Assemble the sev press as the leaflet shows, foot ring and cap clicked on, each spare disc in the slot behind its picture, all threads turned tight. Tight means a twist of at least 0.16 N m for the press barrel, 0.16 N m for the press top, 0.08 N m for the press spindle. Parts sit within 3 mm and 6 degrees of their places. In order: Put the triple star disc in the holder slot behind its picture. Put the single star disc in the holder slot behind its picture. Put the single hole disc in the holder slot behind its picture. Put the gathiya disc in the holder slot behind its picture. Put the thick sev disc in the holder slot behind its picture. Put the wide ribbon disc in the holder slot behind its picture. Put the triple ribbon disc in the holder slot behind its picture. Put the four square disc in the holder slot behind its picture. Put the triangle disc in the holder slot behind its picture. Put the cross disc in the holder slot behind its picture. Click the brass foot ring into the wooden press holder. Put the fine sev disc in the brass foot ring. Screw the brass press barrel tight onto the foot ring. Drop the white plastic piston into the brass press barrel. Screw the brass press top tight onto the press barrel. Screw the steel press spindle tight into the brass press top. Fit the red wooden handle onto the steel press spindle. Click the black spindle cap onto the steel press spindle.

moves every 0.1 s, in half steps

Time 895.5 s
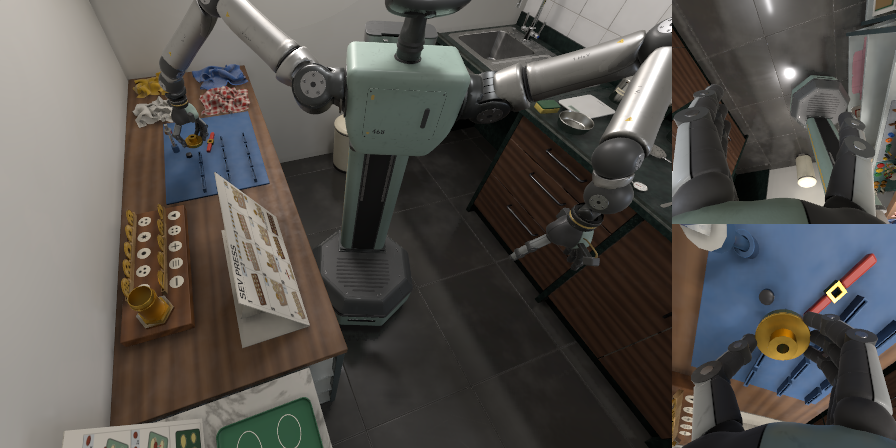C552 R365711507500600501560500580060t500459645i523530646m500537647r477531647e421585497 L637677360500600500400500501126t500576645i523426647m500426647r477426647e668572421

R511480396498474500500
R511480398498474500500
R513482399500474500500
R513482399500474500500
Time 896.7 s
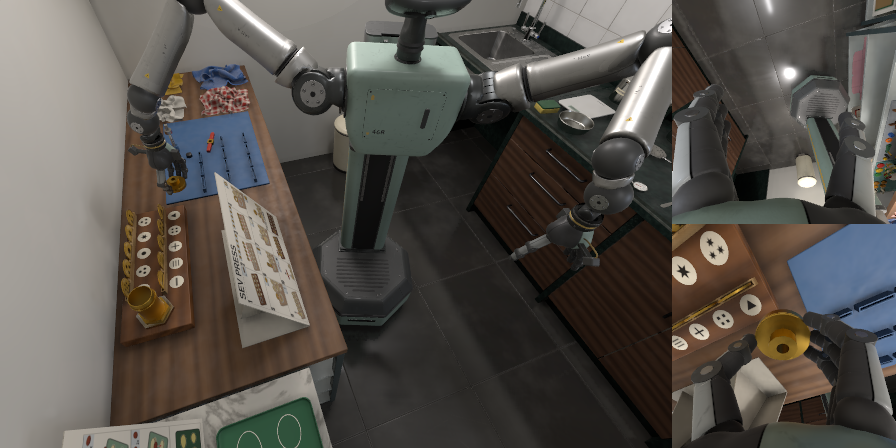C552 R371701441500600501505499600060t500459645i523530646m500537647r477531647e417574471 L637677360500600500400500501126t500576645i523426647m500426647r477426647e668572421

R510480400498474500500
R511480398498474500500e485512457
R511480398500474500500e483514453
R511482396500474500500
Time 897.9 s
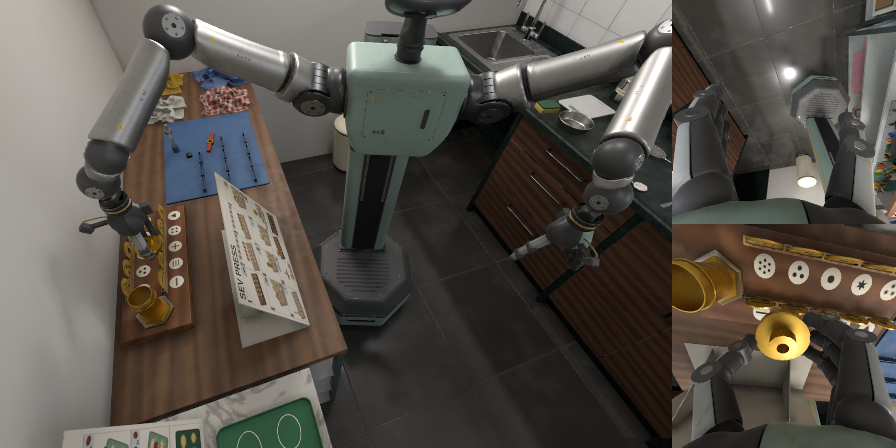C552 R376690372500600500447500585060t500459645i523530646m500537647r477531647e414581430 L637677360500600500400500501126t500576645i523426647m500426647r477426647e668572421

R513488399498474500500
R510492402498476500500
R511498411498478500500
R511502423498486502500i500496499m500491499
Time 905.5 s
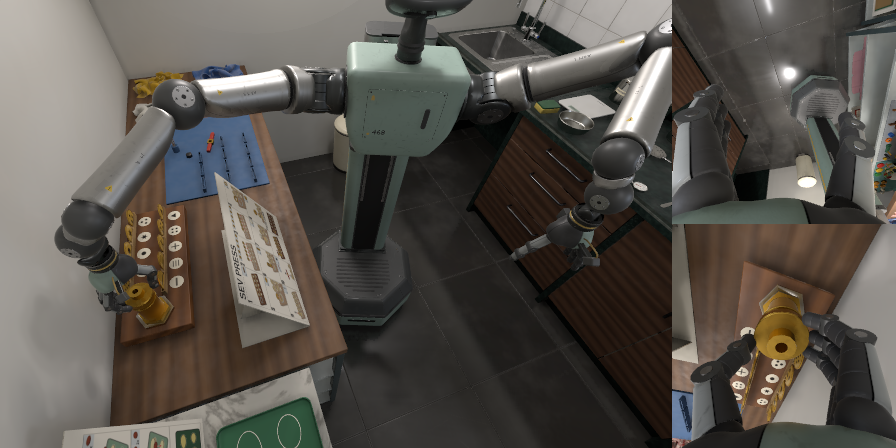C552 R379696338501600498425500434060t500458645i523529646m500536647r477530646e419604402 L637677360500600500400500501126t500576645i523426647m500426647r477426647e668572422

R500498502500496500500t500509499i500498499m500495499r500498499
R500498502500492500500t500503500i500499500m500498500r500499500
R500498502500492502500t500499500i500501500m500501500r500501500
R500498502500492502500
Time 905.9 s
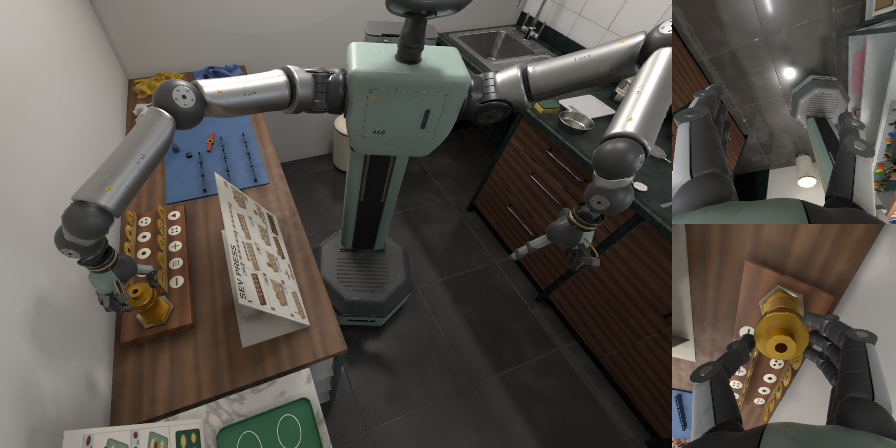C552 R379696338501600498427500432061t500457645i523529646m500536647r477530646e419604402 L637677360500600500400500501126t500576645i523426647m500426647r477426647e668572422

R499498504500492500500i500501500m500501500r500501500
R502498502500492500500t500499500i500502500m500502500r500502500
R502500502500486500500t500497500i500504500m500504500r500504500
R504498503502476500500t500493500i500509500m500507500r500509500e510494491
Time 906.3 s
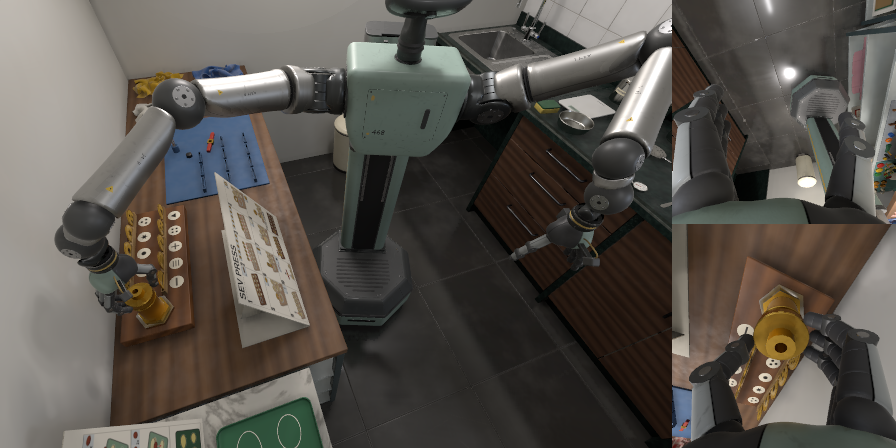C552 R379696338501600499433499426065t500455645i523531646m500538647r477532646e419603402 L637677360500600500400500501126t500576645i523426647m500426647r477426647e668572422

R504498503502458500500t500491500i500514501m500508500r500514501
R504498501500440500500t500495500i500513501r500512500
R504498503500418500500t500498500
R503498505500400502500t500501500
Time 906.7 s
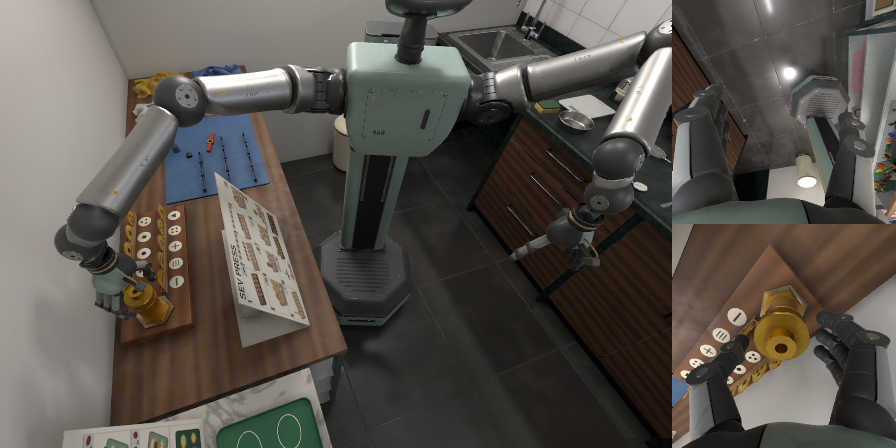C552 R379696338501600500463500407079t500449645i523544647m500545647r477544647e421601400 L637677360500600500400500501126t500576645i523426647m500426647r477426647e668572422

R502498502498392502500t500502500
R502498502498390500500t500503500
R502496502500392500500
R502498502500390500500
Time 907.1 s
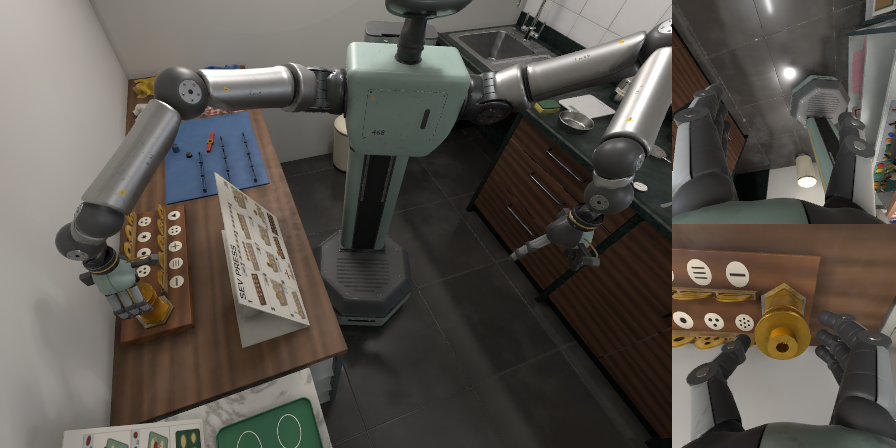C552 R379696338500600500552500415077t500451645i523546647m500546647r477546646e424596400 L637677360500600500400500501126t500576645i523426647m500426647r477426647e668572422

R502498502498390500500
R501498504498388500500
R502498502498390500500
R502498502498390500500
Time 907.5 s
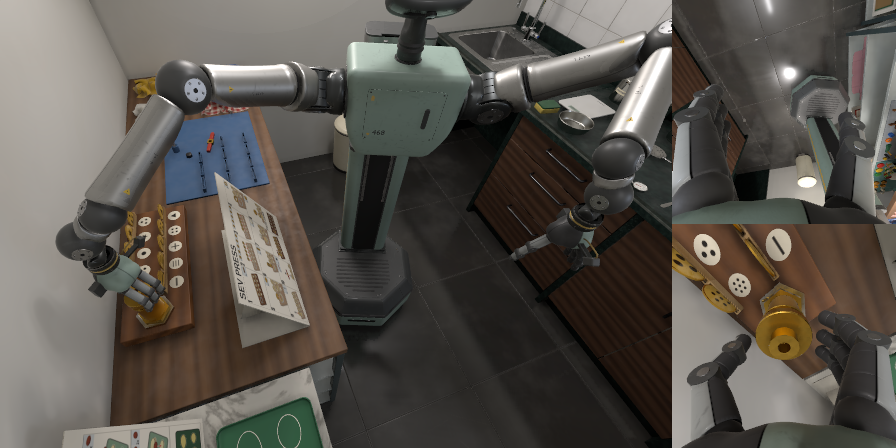C552 R380696338500600500599500484077t500451645i523546647m500546647r477546646e427592398 L637677360500600500400500501126t500576645i523426647m500426647r477426647e668572422

R502498502500392500500
R502498502500390500500
R500498502498390500500
R500498502498392500500
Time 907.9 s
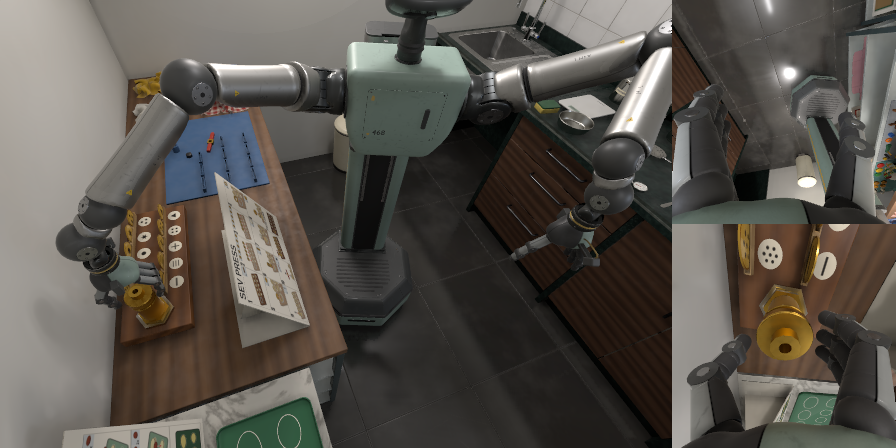C552 R379696338500600501578500563077t500451645i523546647m500546647r477546646e430590396 L637677360500600500400500501126t500576645i523426647m500426647r477426647e668572422

R502498502498392500500e507500495
R502498502498390500500e498502502
R502496502498390500500e496504499
R500496502498390500500
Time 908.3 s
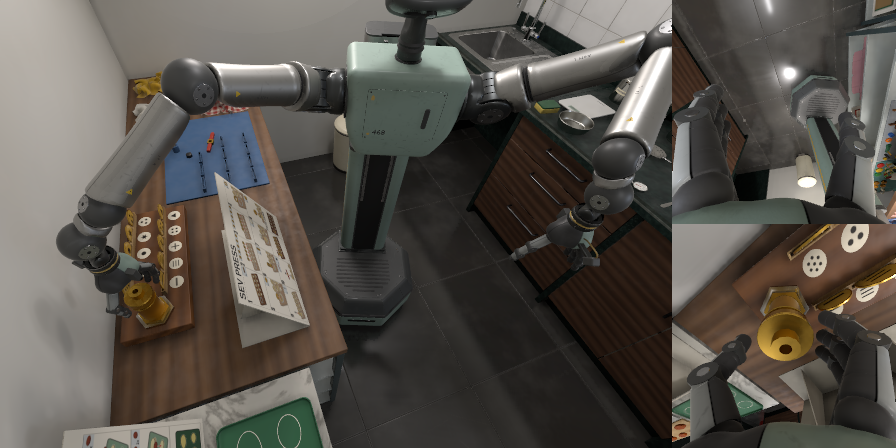C552 R380696338500600500506500600077t500451645i523546647m500546647r477546646e431590395 L637677360500600500400500501126t500576645i523426647m500426647r477426647e668572422

R502498502498388500500e503504496
R502498502500392500500e500504500
R502498502500414500500
R502498502500438500500e500504498
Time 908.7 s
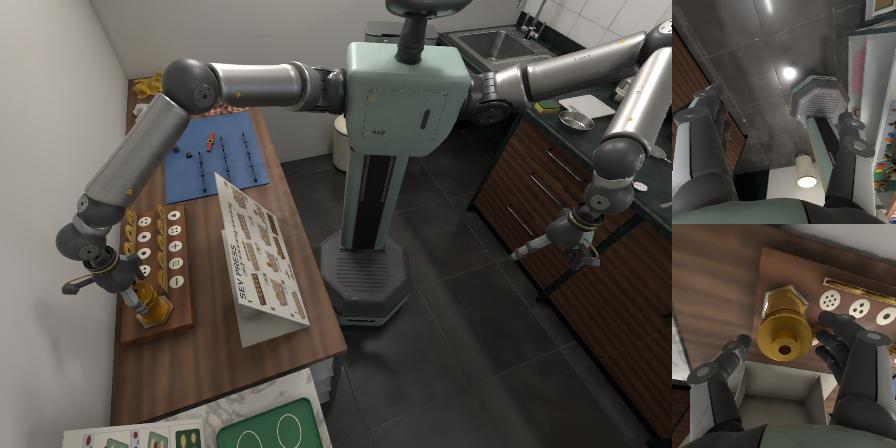C552 R380696338500600500435500576077t500451645i523546647m500546647r477546646e431590395 L637677360500600500400500501126t500576645i523426647m500426647r477426647e668572422

R502498502498466500500
hold
hold
hold
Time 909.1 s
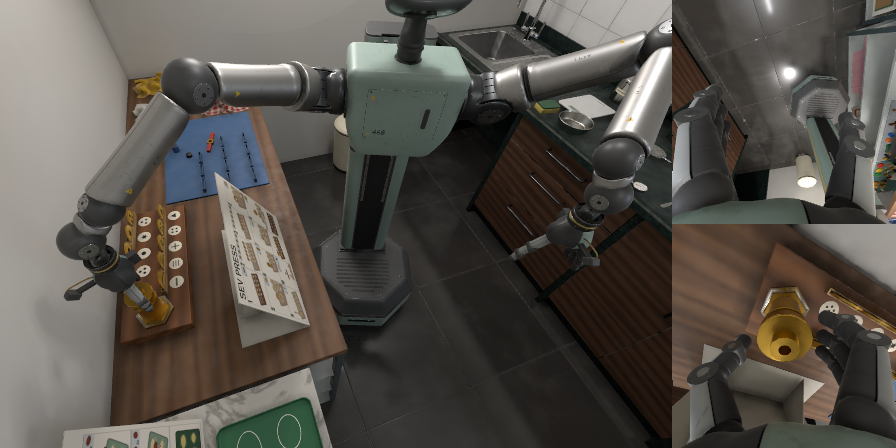C552 R380696338500600500424500565077t500451645i523546647m500546647r477546646e431590396 L637677360500600500400500501126t500576645i523426647m500426647r477426647e668572422

R500498502500504500500t500501500i500499500m500499500r500498500
R500498502500506500500t500505500i500495500m500495500r500494500
R499498504500506500500t500508500i500492500m500492500r500491500
R499498504500508500500t500511500i500489500m500490500r500489500
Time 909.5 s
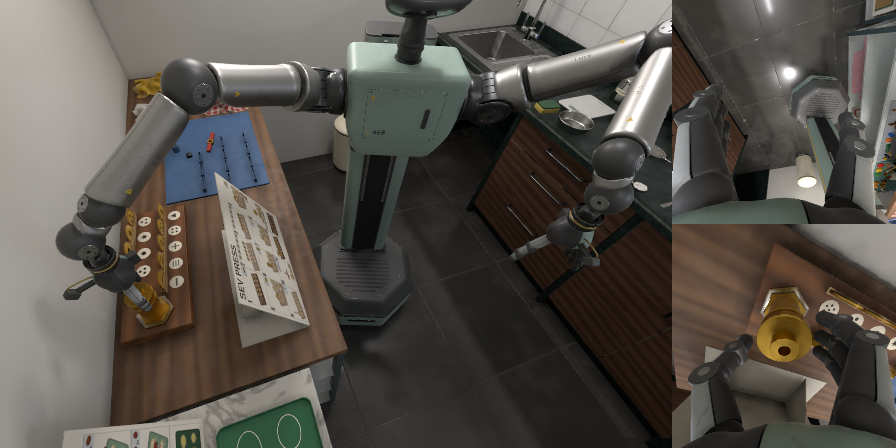C552 R379696338500600500426500567069t500455645i523542647m500542647r477541646e431590396 L637677360500600500400500501126t500576645i523426647m500426647r477426647e668572422

R502496502500510500500t500510500i500489500m500489500r500489500
R502496502500514500500t500510500i500495500m500499500r500495500
R502498502500528502500t500498499i500495499r500496500
R502498502500544502500t500503499i500499500m500497499r500499500
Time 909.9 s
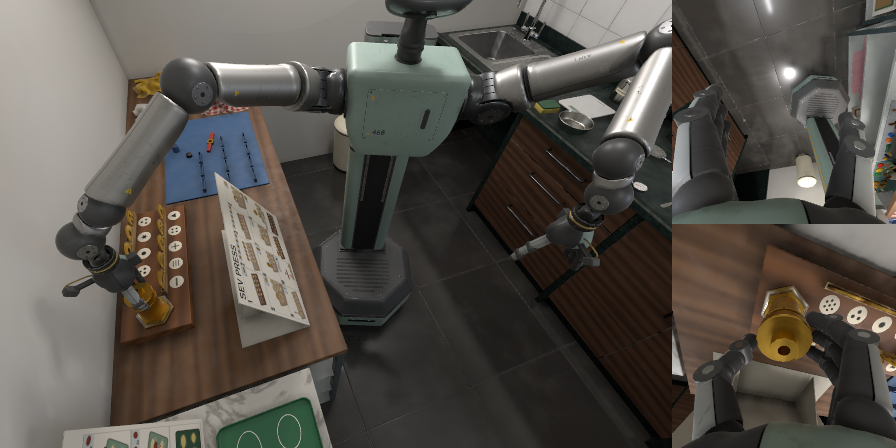C552 R379696338500600500433500574061t500460646i523534647m500539647r477534647e430590396 L637677360500600500400500501126t500576645i523426647m500426647r477426647e668572422

R502498502500570500500t500507499i500498500m500493499r500497500
R502498502500592500500t500511498i500497499m500492499r500496499
R502498502502600500500i500497499r500495499
R502496500502602500500t500511498i500496499m500491499r500494499
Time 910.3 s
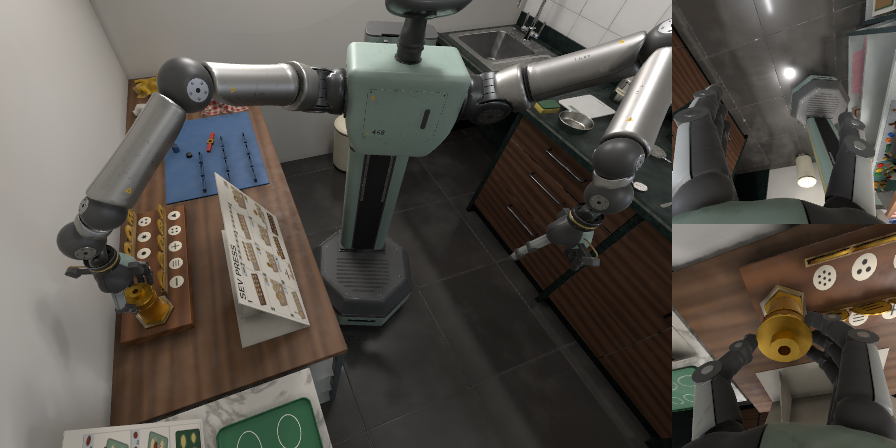C552 R379696338500600500485500599060t500461645i523531646m500539647r477533647e427591398 L637677360500600500400500501126t500576645i523426647m500426647r477426647e668572422

R502496500500604500500t500510499i500497500
R502496500500604500500
R502496500500602500500
R502496500500604500500
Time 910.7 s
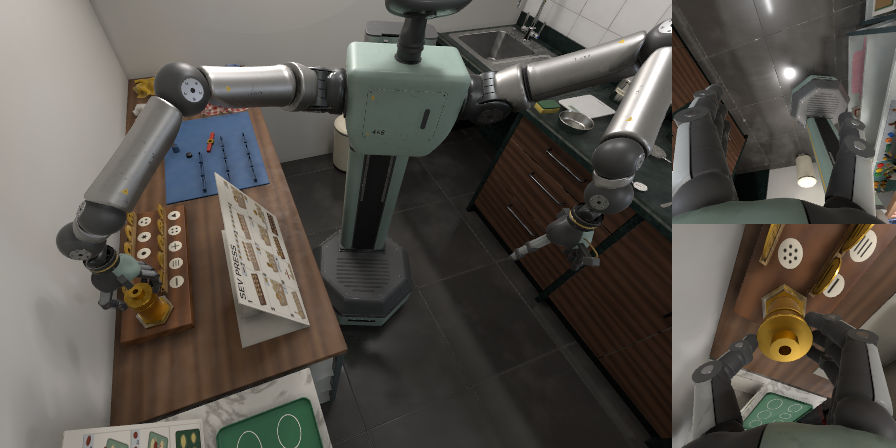C552 R379697339500600500567500574060t500461645i523531646m500539647r477533646e424595400 L637677360500600500400500501126t500576645i523426647m500426647r477426647e668572422

R500496498500604500500
R500496498502604500500
R500496498500602500500
R500496498500602502500
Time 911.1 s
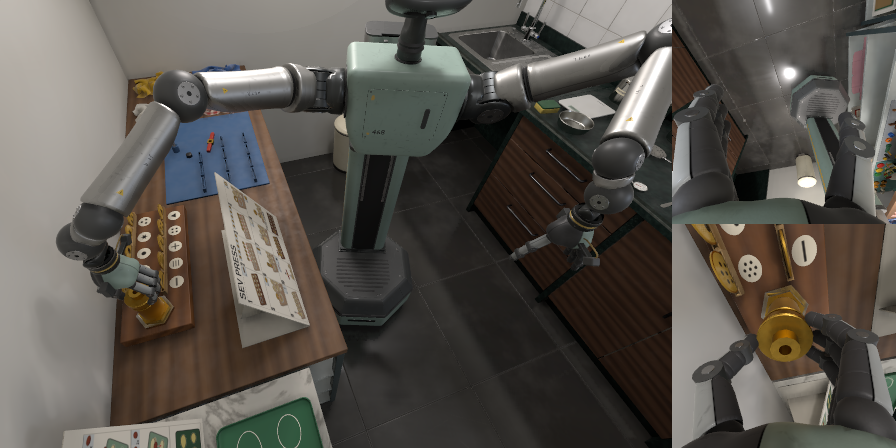C552 R379697339500600500600500504060t500461645i523532647m500539647r477533646e422599401 L637677360500600500400500501126t500576645i523426647m500426647r477426647e668572422

R500496498500604500500
R500496498500604500500
R500496498500604500500
R498496498500604500500e503510492
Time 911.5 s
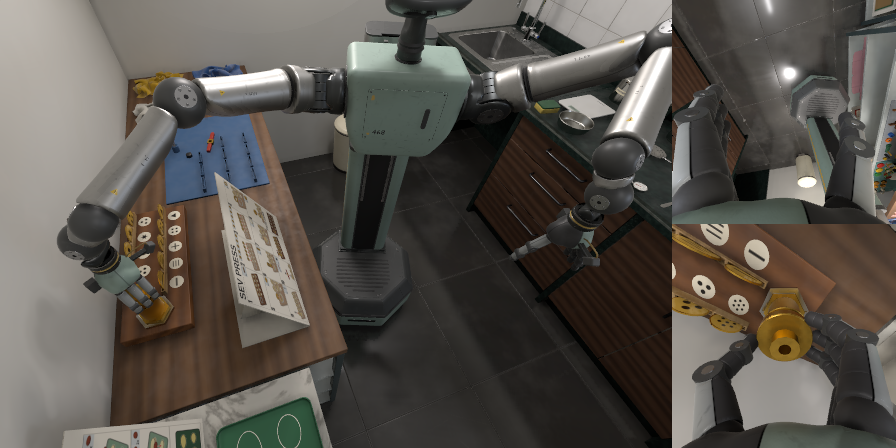C552 R380697339500600500579500439060t500461645i523532647m500539647r477533646e420603401 L637677360500600500400500501126t500576645i523426647m500426647r477426647e668572422

R498496498500604502500e506504491
R498496498500602502500e505502493
R496496497500602500500e505500495
R496496499500600500500
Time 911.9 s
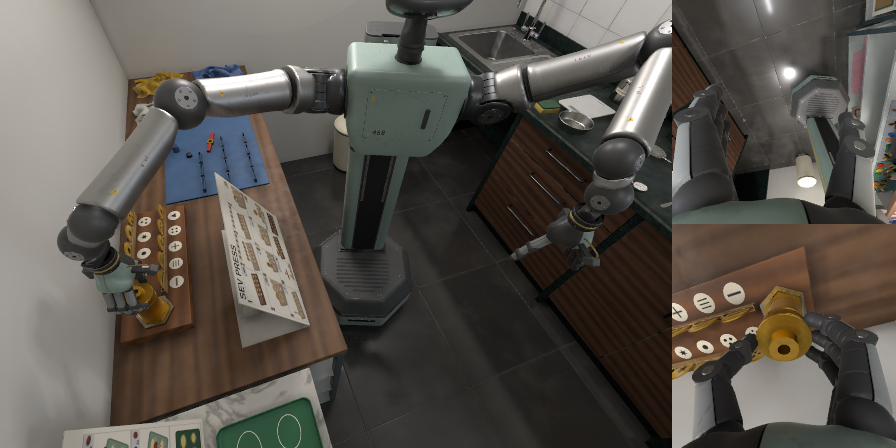C552 R380697338501600500502500400060t500460645i523531647m500538647r477532646e420603401 L638677360500600500400500501126t500576645i523426647m500426647r477426647e668572422

R496496499500582502500e503502496
R498496500500562502500
R498496502500532502500
hold
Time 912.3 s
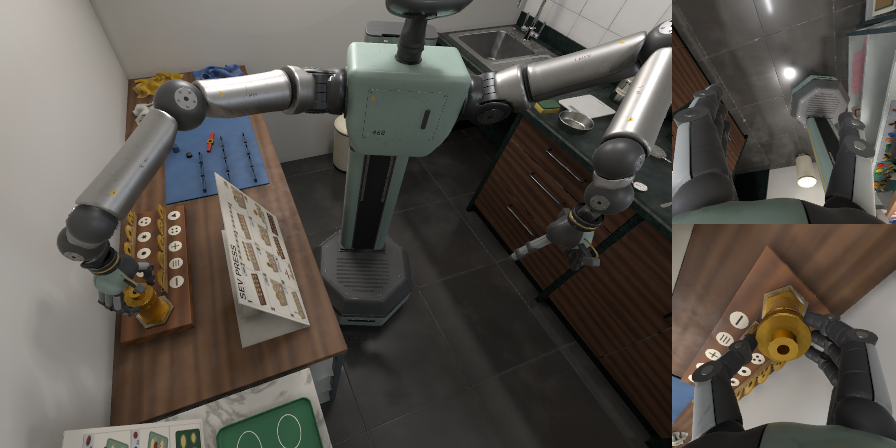C552 R380697338500600500457501410060t500460645i523531647m500538647r477532646e420603401 L637677360500600500400500501126t500576645i523426647m500426647r477426647e668572422

hold
R502498502500500500500
hold
hold
hold
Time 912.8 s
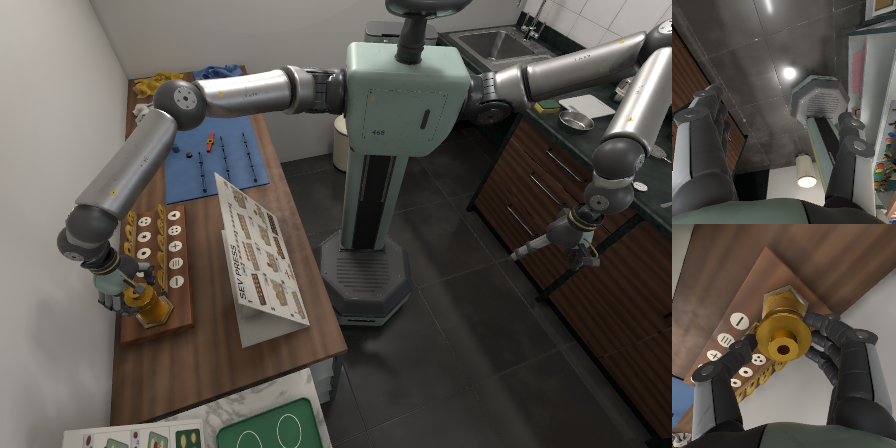C552 R380697338500600500456501410060t500460645i523531646m500538647r477532646e420603401 L637677360500600500400500501126t500576645i523426647m500426647r477426647e668572422

R498496502500496500500t500510498m500493499r500497499
R498496502500492500500t500504500i500499500m500497500r500499500
R498496502500492502500t500499500i500501500m500501500r500501500
R498496502498492502500
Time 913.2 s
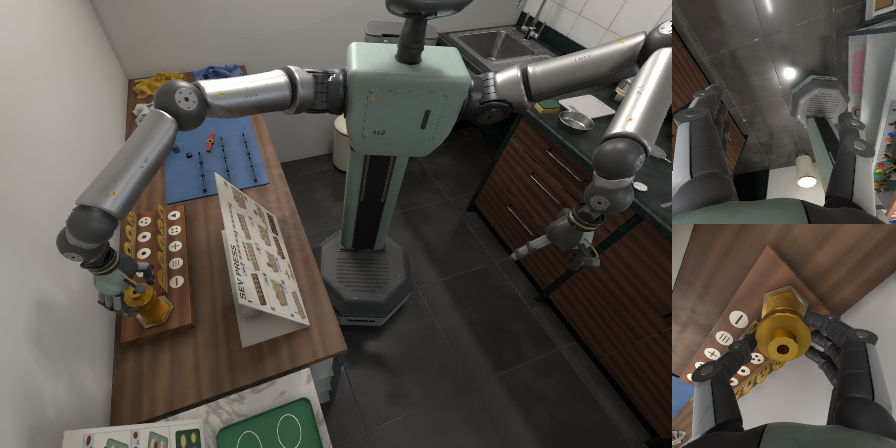C552 R380697338500600501459501409062t500459645i523531647m500538647r477532646e421603400 L637677360500600500400500501126t500576645i523426647m500426647r477426647e668572422

R498496502498492500500i500501500m500501500r500501500
R500498502500492500500t500499500i500501500m500502500r500502500
R502498502500486500500t500498500i500503500m500503500r500503500
R502498502500476500500t500494500i500508500m500506500r500508500
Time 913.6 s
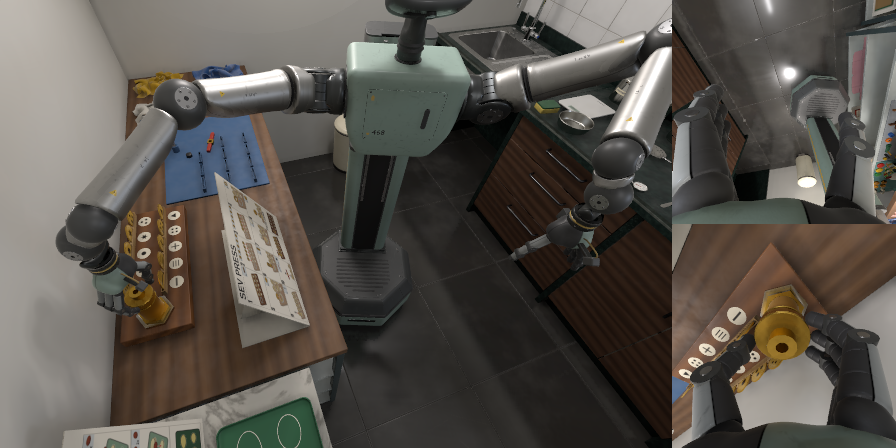C552 R379697338500600500464500407065t500457645i523532647m500540647r477533646e421603400 L637677360500600500400500501126t500576645i523426647m500426647r477426647e668572422

R502498502500460500500t500491500i500514500m500508500r500512500
R502498502498442500500t500493500m500506500
R502498502498420500500t500497500m500502500
R502498502500402500500t500501500r500503500
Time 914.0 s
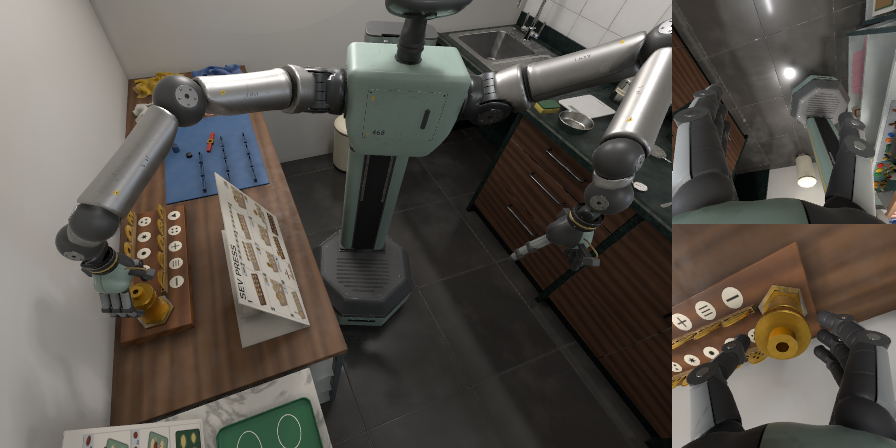C552 R379697338500600500510500400079t500450645i523546647m500547647r477545646e421601401 L637677360500600500400500501126t500576645i523426647m500426647r477426647e668572422

R504496503500392500500
R502496502498392500500
R502498502498392500500
R501498504498392500500
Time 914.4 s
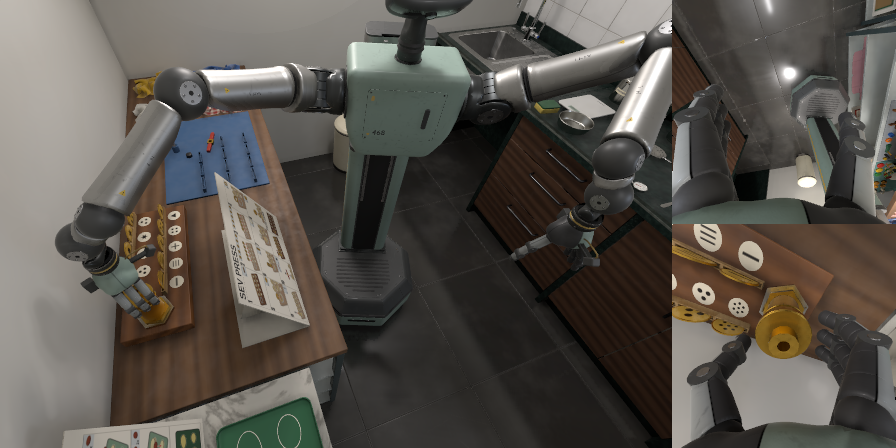C552 R379697338500600500573500432078t500451645i523546647m500547647r477546646e424596400 L637677360500600500400500501126t500576645i523426647m500426647r477426647e668572422

R502498502498390502500
R502498502498390500500
R502498502500392500500
R500498502500394500500
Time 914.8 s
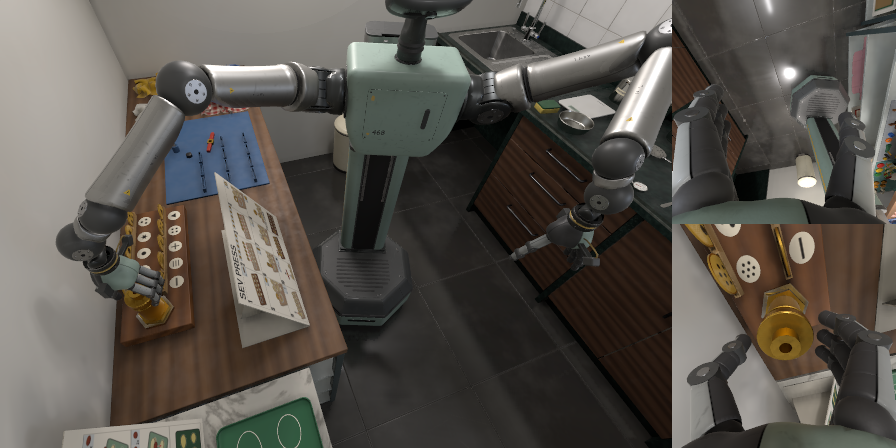C552 R379697338500600500600500508078t500451645i523546647m500547647r477546646e427592398 L637677360500600500400500501126t500576645i523426647m500426647r477426647e668572422

R502498502498392500500
R502498502498392500500
R502496502498390500500
R502498502498394500500
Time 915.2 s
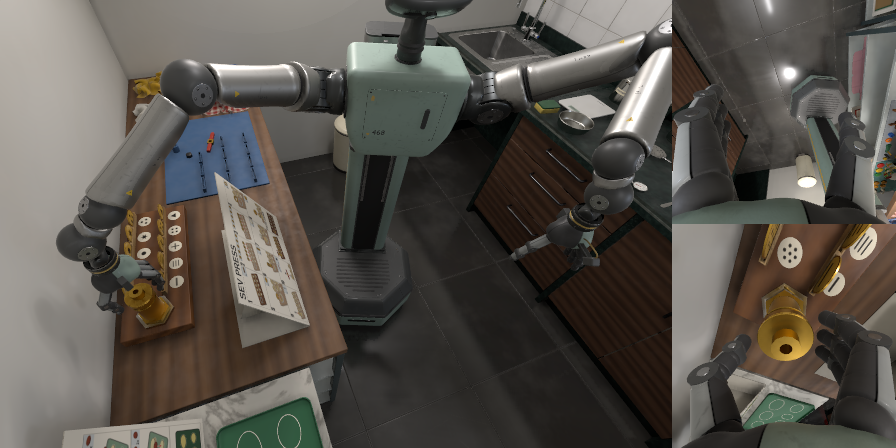C552 R379697338500600500553500585078t500451645i523546647m500547647r477546646e431590395 L637677360500600500400500501126t500576645i523426647m500426647r477426647e668572422

R500498502498392500500e503504494
R500498502498392500500e498504500
R502498502498392500500e496504501
R502498502500392500500
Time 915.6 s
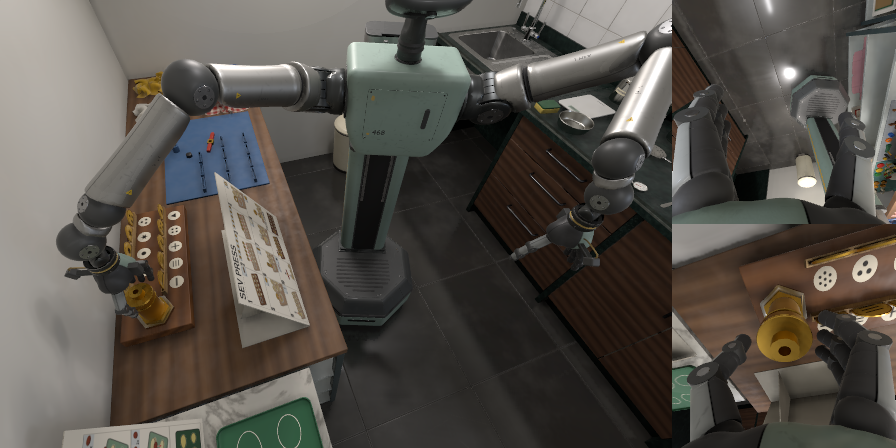C552 R379697338500600500473500596078t500451645i523546647m500547647r477546646e431590395 L637677360500600500400500501126t500576645i523426647m500426647r477426647e668572422

R502498502500390500500e502504498
R502498502498396500500
R502498502498414500500e500504498
R502496502500438500500
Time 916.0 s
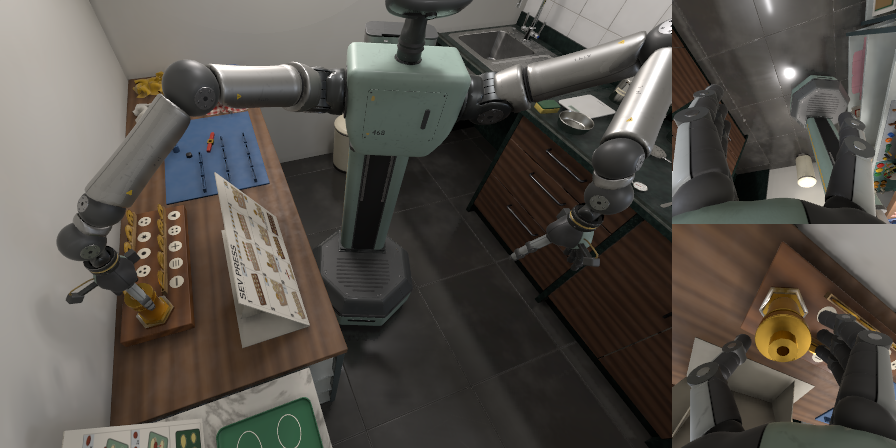C552 R379697338500600500414500551078t500451645i523546647m500547647r477546646e431590395 L637677360500600500400500501126t500576645i523426647m500426647r477426647e668572422

R502496502500468500500
hold
hold
R499498504500500500500
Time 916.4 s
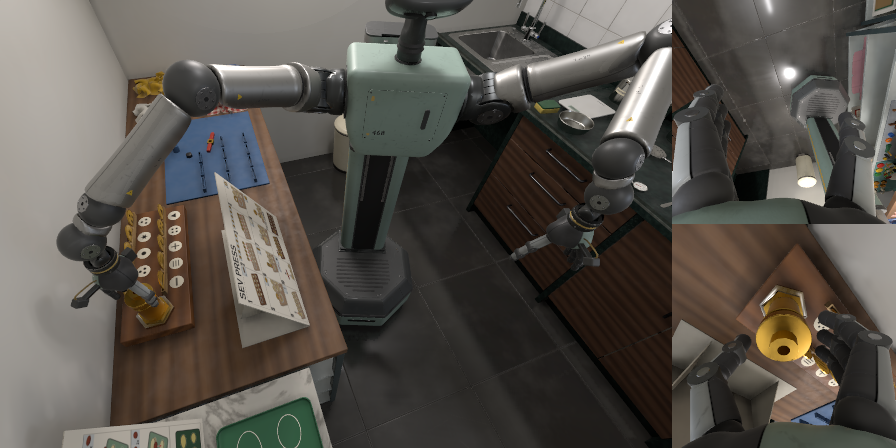C552 R379697338500600500408500538078t500451645i523546647m500547647r477546646e432590394 L637677360500600500400500501126t500576645i523426647m500426647r477426647e668572422

hold
R502498502500502500500t500504500i500496500m500497500r500496500
R502498502500504500500t500507500i500493500m500494500r500493500
R502498502500506500500t500510500i500490500m500491500r500490500
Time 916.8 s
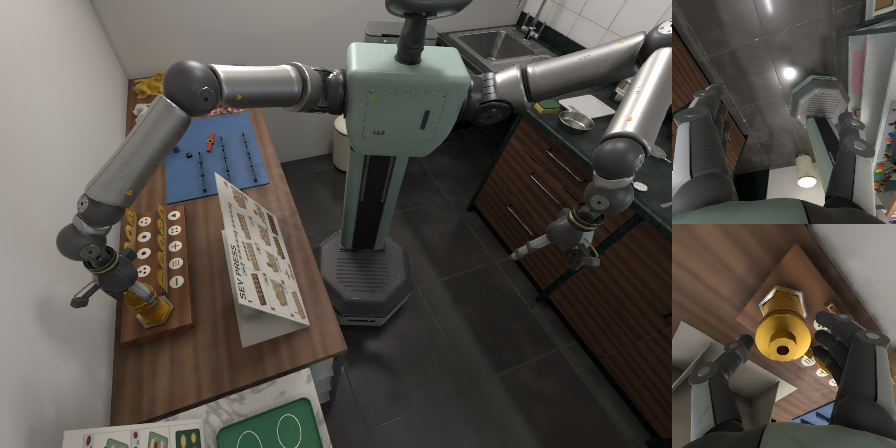C552 R379697338500600500408500540070t500455645i523542647m500543647r477542646e432590395 L637677360500600500400500501126t500576645i523426647m500426647r477426647e668572422

R502498502500508500500t500510500i500489500m500489500r500489500
R500498502500508500500t500510500i500494500m500489500r500495500
R500498502500512500500t500498499i500495500m500500499r500495500
R499498504500520500500t500501499i500499500m500499499r500499500
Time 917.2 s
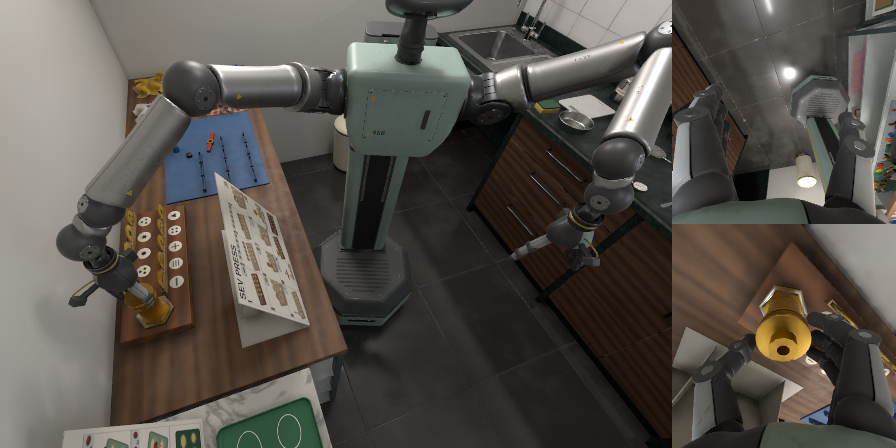C552 R379697338500600500412500547063t500458645i523534647m500538647r477534646e431591395 L637677360500600500400500501126t500576645i523426647m500426647r477426647e668572422

R500498502500534500500t500506499i500498500m500497499r500498500
R502498502500558502500t500511499i500497500m500494500r500497500
R502496502500586502500t500512498i500496499r500496499
R500498502500604500500i500496499m500492499r500495499
